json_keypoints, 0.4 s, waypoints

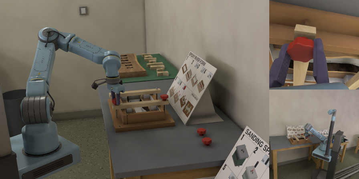R 457 -16 114, 0 0 -100, 19 98 0, 35. Base. Camera -559 -1313 693, 63 71 -31, 74 -67 -5
{"arm": {"points": [457.4, -16.7, 233.5, 451.8, -43.5, 113.4, 462.2, 10.8, 113.6]}, "base": [0.0, 0.0, 0.000]}

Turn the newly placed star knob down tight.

{"arm": {"points": [456.6, -17.5, 232.6, 449.5, -52.3, 112.5, 462.9, 18.0, 112.7]}, "base": [0.0, -0.1, 0.000]}
